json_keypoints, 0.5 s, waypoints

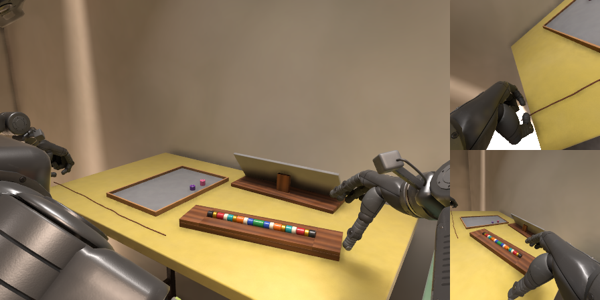R 546 -291 135, 1 58 -82, 81 47 34, 96, tips 15 -12 123, 21 106 124, 4 106 125, -13 107 122, -28 104 102. L 477 616 28, 0 0 -100, -100 -8 0, 7, tips 17 -31 106, 18 -63 108, 6 -44 74, -10 -40 65, -22 -39 60. Base. Camera -7 -450 407, 76 59 -27, 61 -79 0
{"right": {"points": [544.7, -360.1, 232.6, 498.6, -318.1, 114.8, 592.6, -263.1, 154.7], "thumb": [15.0, -12.1, 123.1], "index": [21.1, 105.7, 124.2], "middle": [4.0, 106.3, 125.3], "ring": [-12.5, 106.7, 121.6], "little": [-28.1, 104.4, 102.2]}, "left": {"points": [476.2, 615.8, 148.1, 463.1, 614.6, 28.1, 490.1, 616.7, 28.2], "thumb": [17.5, -31.1, 106.2], "index": [18.2, -62.8, 108.1], "middle": [6.4, -43.5, 74.3], "ring": [-9.6, -39.9, 65.2], "little": [-21.7, -38.8, 59.6]}, "base": [0.0, 0.0, 0.000]}

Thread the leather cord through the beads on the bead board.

{"right": {"points": [544.6, -360.9, 232.2, 498.5, -318.7, 114.5, 592.5, -263.8, 154.5]}, "left": {"points": [470.8, 417.3, 165.2, 457.3, 416.1, 45.2, 484.5, 417.8, 45.2], "thumb": [17.5, -30.9, 106.2], "index": [18.2, -62.8, 108.0], "middle": [6.4, -44.0, 73.9], "ring": [-9.6, -40.3, 65.6], "little": [-21.5, -38.8, 59.6]}, "base": [0.1, 0.1, 0.000]}
